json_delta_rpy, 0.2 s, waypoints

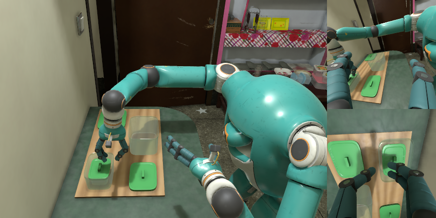R 601 -98 915, 10 -3 -99, 95 -28 11, 26, tips 0 -22 146, 12 21 147, -12 22 147. L 376 77 1053, -6 -100 -7, -95 8 -30, 126, tips 0 75 145, 12 -74 147, -12 -74 147. Base. Camera 675 637 1578, -29 -79 -53, -94 33 3

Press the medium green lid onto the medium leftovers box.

{"right": {"position": {"x": -48.8, "y": 12.8, "z": -11.0}, "rotation": {"roll": 0.2, "pitch": 0.8, "yaw": 0.0}, "grip": 0.22, "thumb": {"thumb_x": 0.0, "thumb_y": 0.0, "thumb_z": 0.1}, "index": {"index_x": 0.0, "index_y": -0.2, "index_z": 0.0}, "middle": {"middle_x": 0.0, "middle_y": -0.2, "middle_z": 0.0}}, "left": {"position": {"x": 0.0, "y": -0.1, "z": 0.1}}}
